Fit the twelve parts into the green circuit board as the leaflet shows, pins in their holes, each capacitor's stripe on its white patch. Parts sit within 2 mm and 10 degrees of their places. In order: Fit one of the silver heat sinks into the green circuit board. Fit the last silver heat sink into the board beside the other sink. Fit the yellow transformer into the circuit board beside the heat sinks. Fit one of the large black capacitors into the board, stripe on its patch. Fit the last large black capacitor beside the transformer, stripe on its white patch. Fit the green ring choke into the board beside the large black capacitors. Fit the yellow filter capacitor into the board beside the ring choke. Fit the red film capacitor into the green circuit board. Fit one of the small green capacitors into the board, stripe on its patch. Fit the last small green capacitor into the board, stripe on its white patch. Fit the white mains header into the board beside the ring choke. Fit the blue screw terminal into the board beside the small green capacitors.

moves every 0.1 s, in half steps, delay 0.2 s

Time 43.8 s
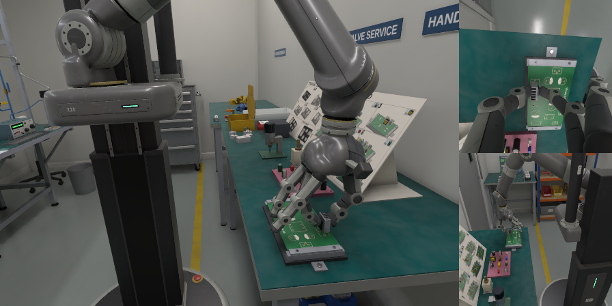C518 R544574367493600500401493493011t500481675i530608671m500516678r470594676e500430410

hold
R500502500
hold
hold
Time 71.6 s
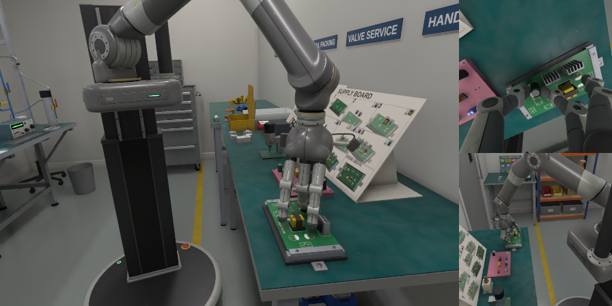C518 R541575388497600495456494410017t500478676i530596676m500519678r470594676e490435437

Rt500497499m500503499
Rm500503500
Rt500498500i500505497m500503500r500506497
Ri500516491r500516491
R499496502i500517490r500517491
R499486502i500516490m500501500r500516490
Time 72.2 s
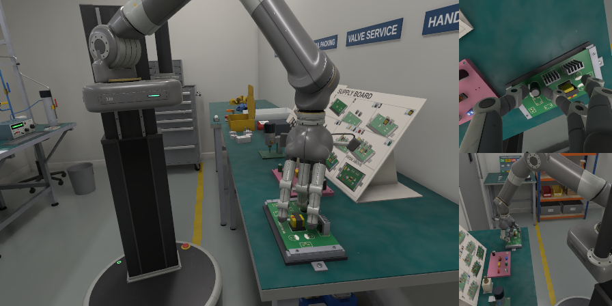C518 R541575388497600495456494410025t500475675i530598674m500523678r470597675e490435437

R500476500i500513491r500513491
R498472499i500510492r500512491
R505472509i500507494r500509493
R518474525500496500500i500504496
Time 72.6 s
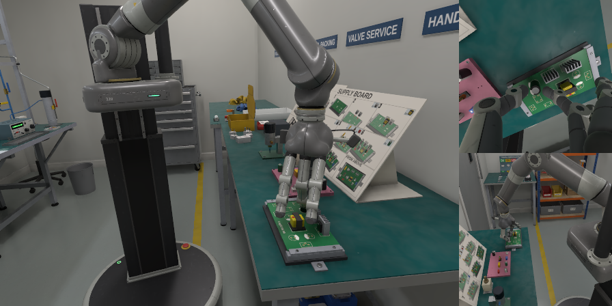C518 R541571388498600495456494411027t500474676i530619662m500524678r470618663e489432438

R536480552500490500500i500503498
R556486583500486500500
R569496599500484500500
R572506602500484500500
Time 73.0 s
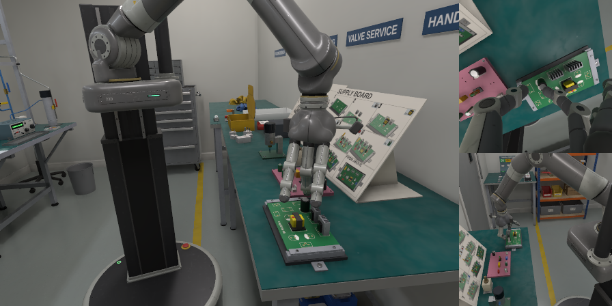C518 R546566397498600495460494408027t500474676i530625657m500524678r470624658e490430445

R560516589502486501500
R543522562500490500500
R524522534500494500500
R509514515
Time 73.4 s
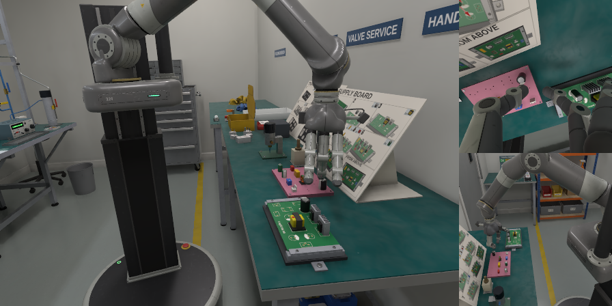C518 R561568417498600495471494405027t500474676i530625657m500524678r470624658e495435455

R499506502
R498502499501500498500
hold
hold
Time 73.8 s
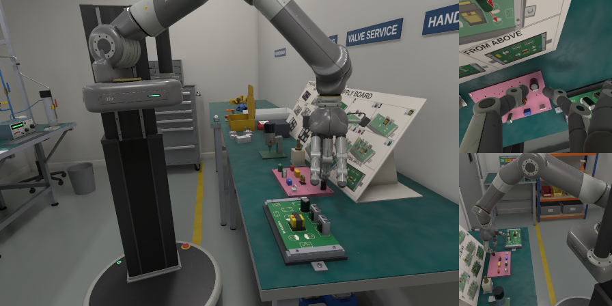C518 R562571420498600495473494404027t500474676i530625657m500524678r470624658e496436456

hold
R498510499m500499500
R499520502
R499524502
R499522502
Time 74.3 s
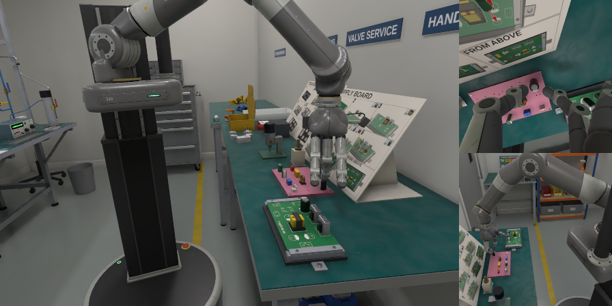C518 R562572421499600495473495404027t500474676i530625657m500524678r470624657e497438455

R497516501
R500510500
hold
hold
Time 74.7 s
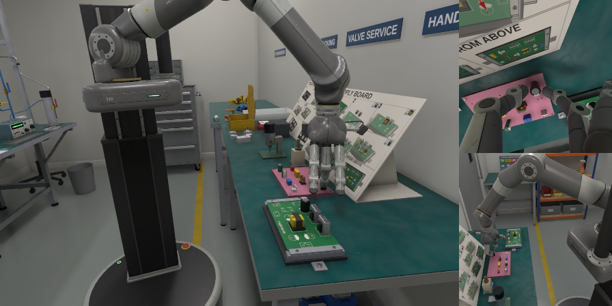C518 R562577421499600495473495404026t500474676i530625657m500523678r470624657e498440455

hold
hold
Rt500505500m500495500
hold
Rm500495500
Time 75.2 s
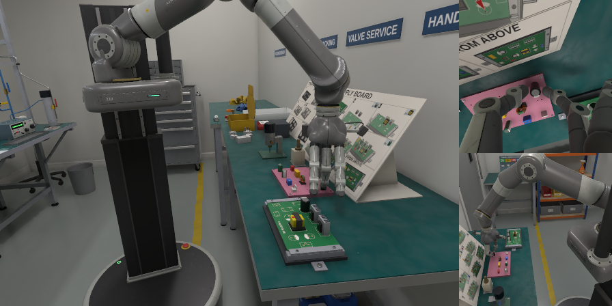C518 R562577421499600495473495404024t500475676i530625657m500522678r470624657e498440455

Rt500501500m500499500
Rt500505498i500499501m500491496r500498501
Rt500511496i500495504m500482493r500495505
Rt500515494i500491508m500477490r500493506
Rr500492506
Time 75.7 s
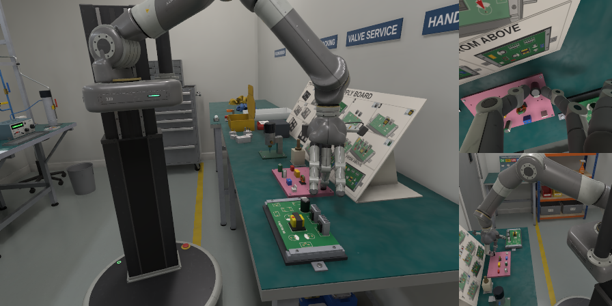C518 R562577421499600495473495404018t500478676i530624658m500519678r470623659e498440455

R498496499i500492506m500478491r500492506
R498490499i500492506r500492506
R500484500i500492505r500492505
R500480500i500492505r500492505
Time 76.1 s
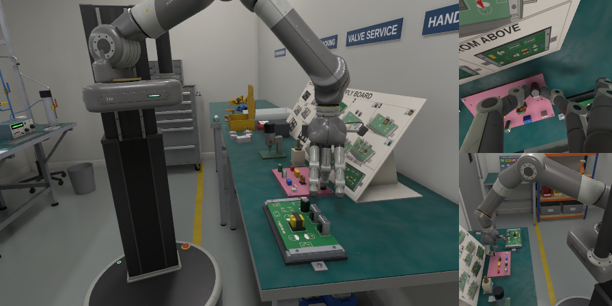C518 R562576421499600495473495404016t500479675i530614666m500518677r470613666e498439455

R495478496500494500500r500492505
R487474486500482500500i500494504r500492505
R476468470500466500500
R462468456500450500500
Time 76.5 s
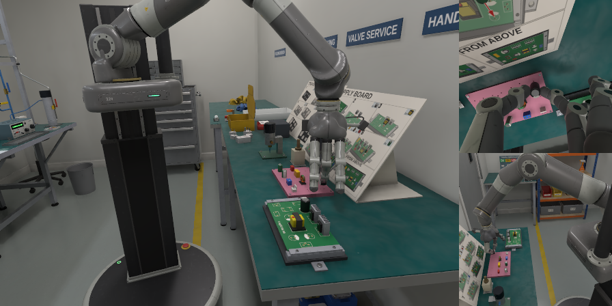C518 R562572420499600495476494403016t500479675i530605671m500518677r470604672e495435454

R453470443500438500500i500500499r500499500
R446474438501430503500
R444480437501426503500i500500499r500499500
R447486436500426500500i500495502r500497501
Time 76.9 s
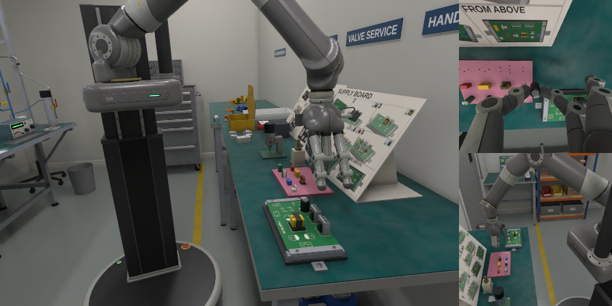C518 R553565410501600494517494402016t500479675i530601674m500518677r470599675e487427443

R447490436500426500500i500493503
R445494435500428500500i500494503r500497501
R446500438500430500500
R450506439500432500500
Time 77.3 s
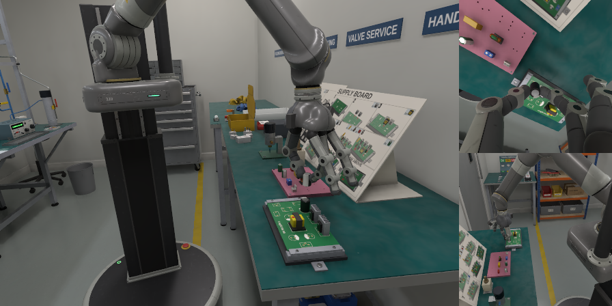C518 R541562395504600496568494427016t500479675i530597675m500518677r470596676e476422428

R458512451500444500500
R471518466500460500500
R486518483500478500500
R494514493500492500500
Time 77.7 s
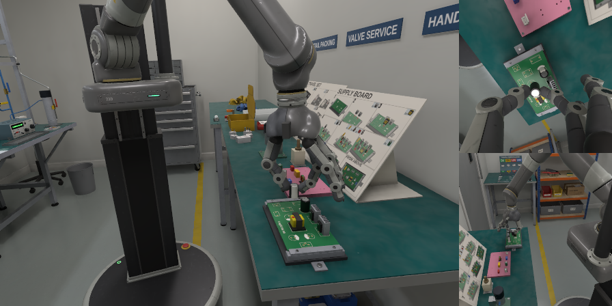C518 R531564384506600498594494466016t500479675i530595676m500518677r470595676e467423416

R498508499
hold
R500500500500500500500
hold
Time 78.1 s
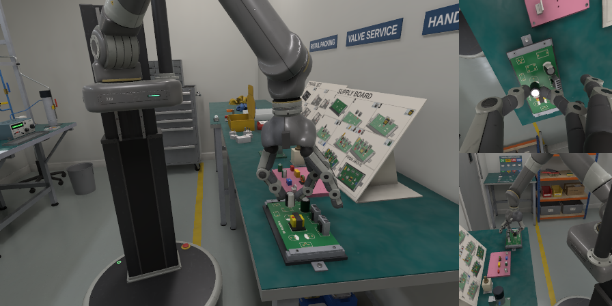C518 R530567382506600498596494473016t500479675i530595676m500518677r470595676e467424415

hold
R500514500500494500500
R499526502500490500500
R499526502
R498518499
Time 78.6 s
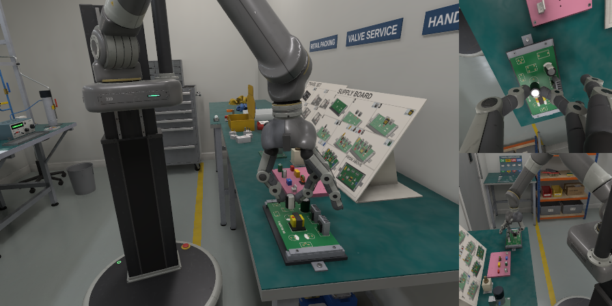C518 R530570382506600499597494477016t500479675i530595676m500518677r470595676e468426413

R498512499
R500512500
R500510500
R500508500
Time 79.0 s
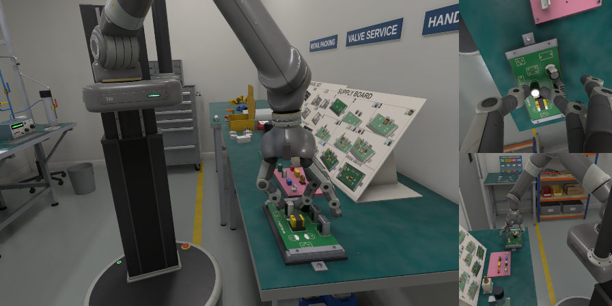C518 R530573382506600499597494477016t500479675i530595676m500518677r470595676e469429413

R500504500
hold
hold
Rt500511496m500484494
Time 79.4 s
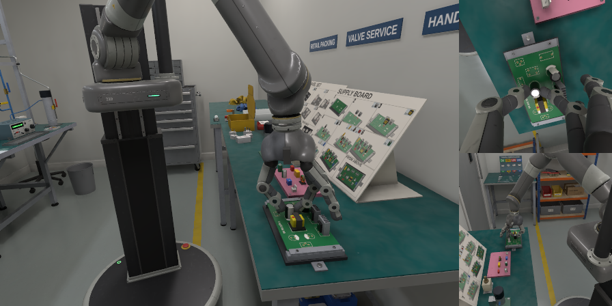C518 R530575382506600499597494477016t500479675i530595676m500518677r470595676e470429412

Rt500504499m500494498
Rt500499500m500501500
Rt500498500m500502500
Rt500497500m500503500
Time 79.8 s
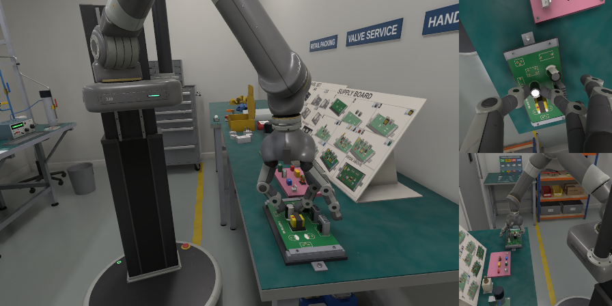C518 R530575382506600499597494477018t500478676i530595676m500519678r470595676e470429412

Rt500496500m500503500
Rt500495500i500515492m500505500r500514492
Rt500497500i500520489r500520489
Ri500523486r500520488
Ri500515489r500516489
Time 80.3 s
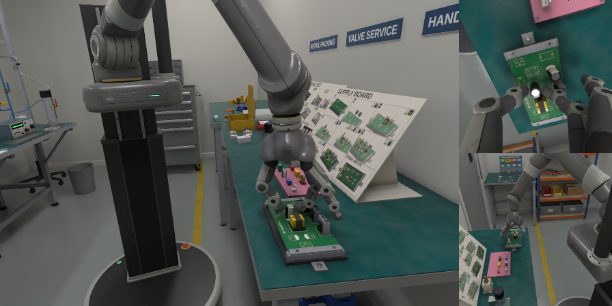C518 R530575382506600499597494477028t500473676i530602673m500524678r470602673e470429412

Ri500510492r500511492
R498490499i500506495r500507494
R498480499r500503497
R499474502i500501499r500502498
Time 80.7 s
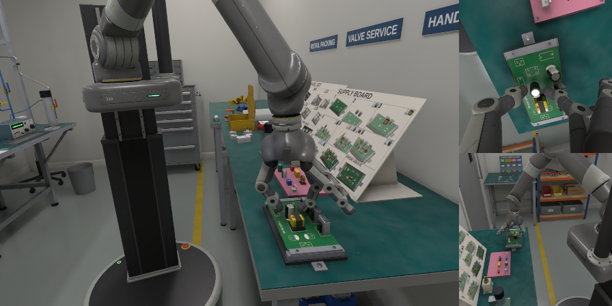C518 R530574382506600499597494477030t500472676i530623659m500526678r470623659e469429412

R500472504r500503497
R507476514500506500500
R513480531500516500500i500502498r500505496
R525486559500530500500
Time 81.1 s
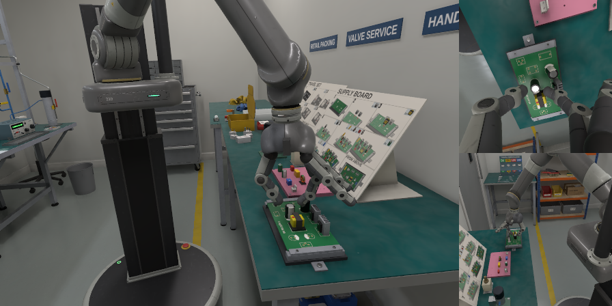C518 R530569383506600499597494477030t500472676i530623658m500526678r470621660e468426414

R535488580500540500500r500504496
R541494593500546500500r500501499
R544498597500548500500
R543502599499550502500
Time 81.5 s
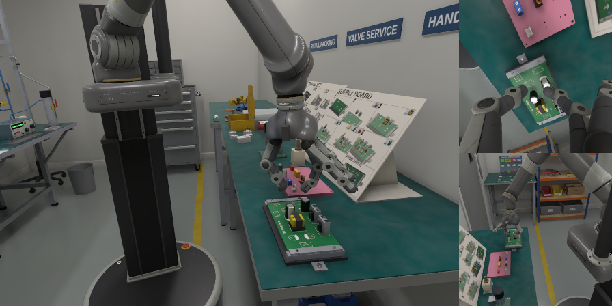C518 R536566397506600497588493453030t500472676i530623659m500526678r470624657e475421428

R543506599500550500500
R542512596500548500500
R536516585500542500500
R527518564500532500500e526516546
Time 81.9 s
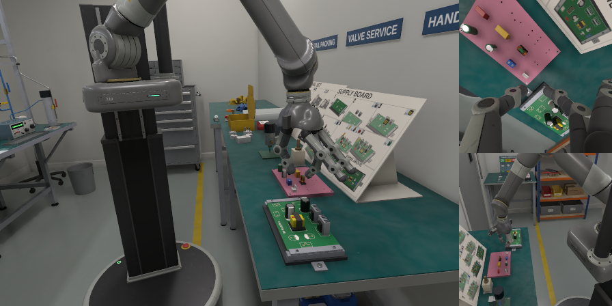C518 R545566416505600495567493426030t500472676i530623659m500526678r470625657e482421441

R517518542500520500500
R509514519500510500500
R502510505
hold
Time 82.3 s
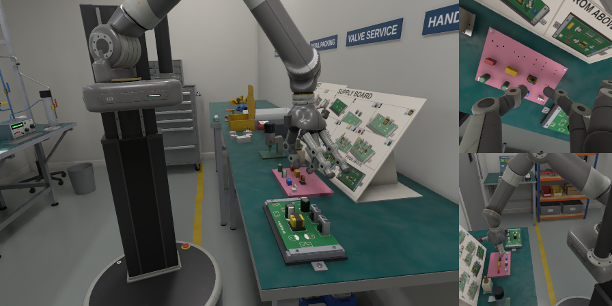C518 R551571431502600494545494411030t500472676i530623659m500526678r470625657e489425454

hold
hold
hold
R499512502
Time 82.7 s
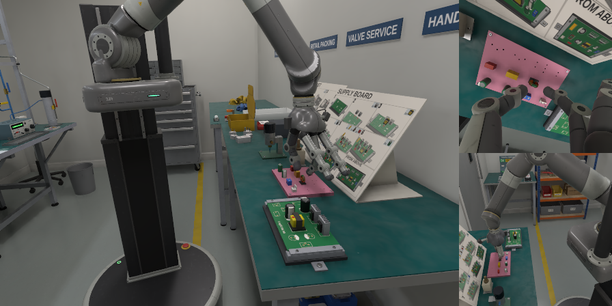C518 R551571431503600494545493411030t500472676i530623659m500526678r470625657e489426453

R498526504
R501530503
R502526501
R498520499
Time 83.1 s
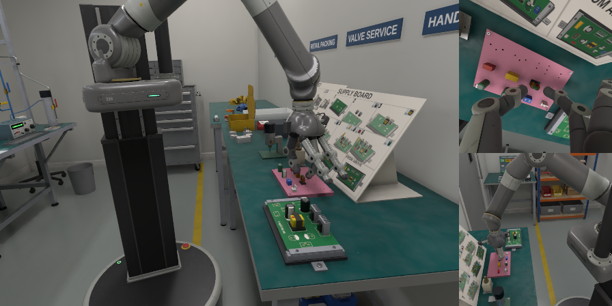C518 R551576432502600494545494411030t500472676i530623659m500526678r470625657e491429453

R498512499
hold
hold
hold
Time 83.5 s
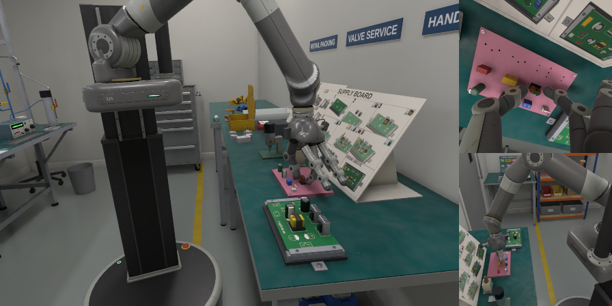C518 R551579432503600494545494411030t500472676i530623659m500526678r470625657e493431453

Rt500504500i500502498m500495500
hold
Rt500504500m500495500
Rt500504500m500495500
Rt500503499i500502498m500494498r500499501
Rt500507497i500498501m500488495r500494505
Rt500511496i500494505m500482493r500493506
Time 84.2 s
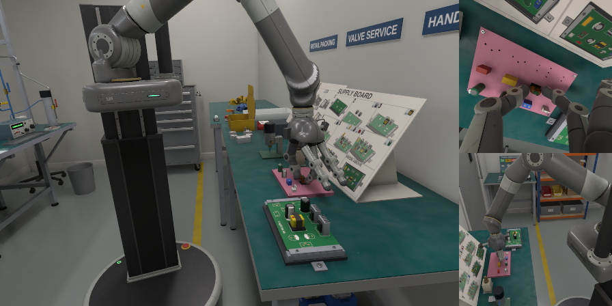C518 R551579432503600494545493411022t500476676i530622660m500521679r470625657e492431453

Ri500492506m500484493r500492506
R500494500t500511496i500494504m500483494r500492506
R500486500i500496503r500492506
R500478500i500499500r500492505
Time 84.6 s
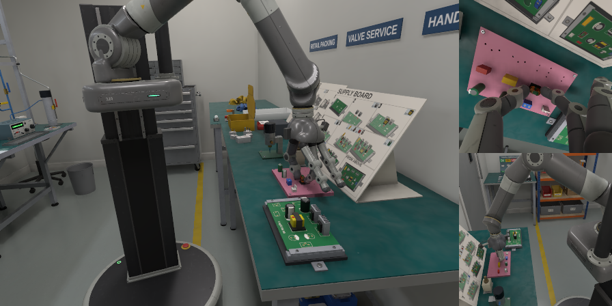C518 R551579432503600494545493411020t500476675i530609669m500520677r470615664e492430453

R500472500i500501499r500492505
R498470495500494500500r500492505
R491476485500484500500i500495503r500492505
R483480469500468500500r500492504
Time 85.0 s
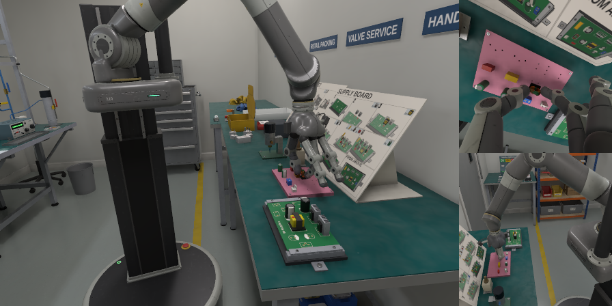C518 R551573432503600494547493412020t500477675i530608670m500520678r470606671e490426453

R475482452502450501500
R469482439502436501500
R465484433500430500500i500498501r500496502
R465488433500428500500
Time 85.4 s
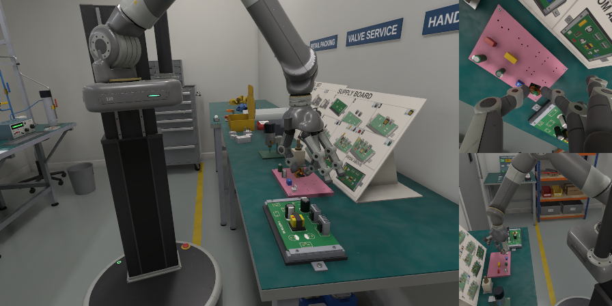C518 R547569424504600495570494429020t500477675i530603673m500520678r470598675e486423446

R466492431500426500500
R464496430502426501500i500498501r500499500
R464498430502426501500
R467500434500428500500
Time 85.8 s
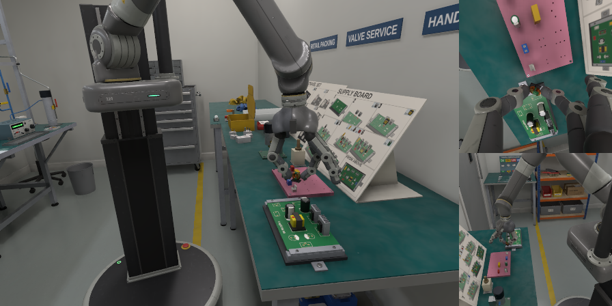C518 R538567407506600499599494485020t500477675i530601674m500520678r470594677e473422425

R468504438500432500500
R474508448500444500500
R482512462500462500500
R489514480500478500500
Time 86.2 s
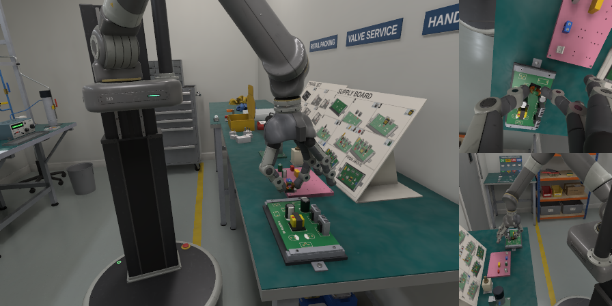C518 R532568393506600502593493535020t500477675i530600674m500520678r470594676e464425411

R497510492
R500506500
R500504500500500500500
hold
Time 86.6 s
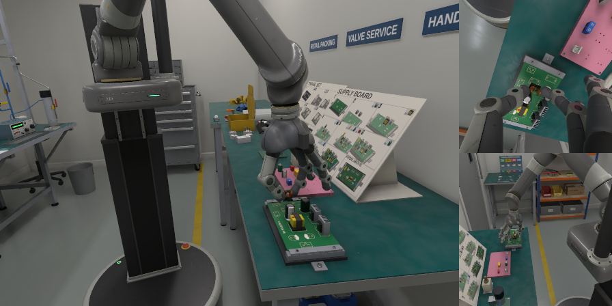C518 R530570391506600503589493544020t500477675i530600674m500520678r470594676e463427408

hold
hold
R499510502
R499520502498500499500
R500520500
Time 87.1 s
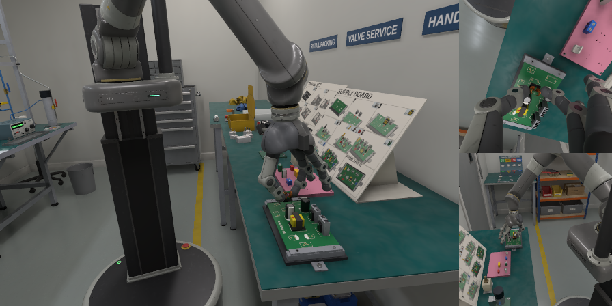C518 R530571390506600503589493545020t500477675i530600674m500520678r470594676e463428408

R500512500
R500510500
R500510500
R500508500
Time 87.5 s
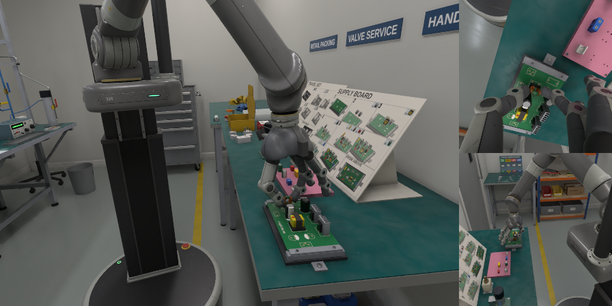C518 R530574391506600502589493545020t500477675i530600674m500520678r470594676e465430407

R498506499
R498504499
hold
hold
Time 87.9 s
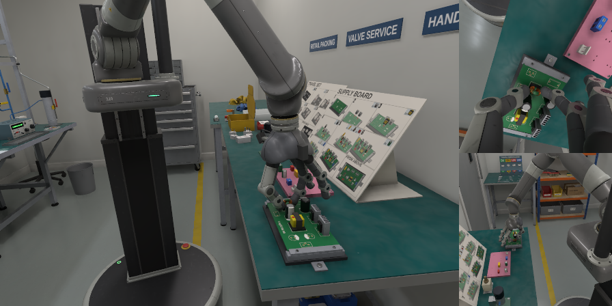C518 R530576391506600502589493545020t500477675i530600674m500520678r470594676e465431407

hold
Rt500506498m500491497
Rt500499500m500499500
Rt500498500m500501500
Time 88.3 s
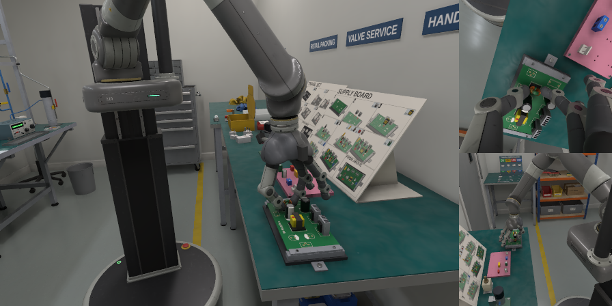C518 R530576391506600502589493545020t500477675i530600674m500520678r470594676e465431407

Rt500497500m500502500
Rt500497500m500504500
Rt500497500
Rt500498500i500506497m500504500r500507497
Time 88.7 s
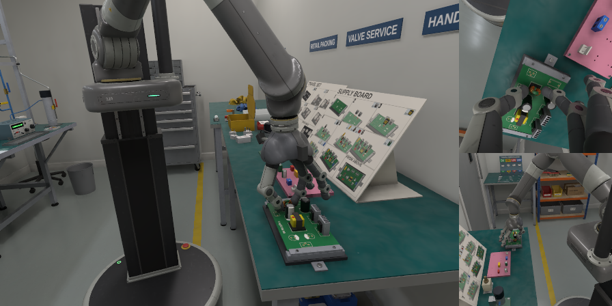C518 R530576391506600502589493545026t500473675i530600674m500523678r470594676e465431407

Ri500514491r500516491
Rt500499500i500518488r500517491
Ri500515489r500516490
R500494500i500510492r500514490
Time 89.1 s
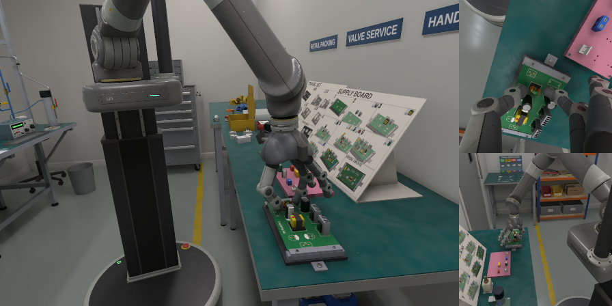C518 R530576391506600502589493545032t500472676i530613667m500527678r470608669e465431407

R500482500i500506495r500511491
R500472500i500505496r500508494
R499466502i500504496
R502468505500506500500r500502498
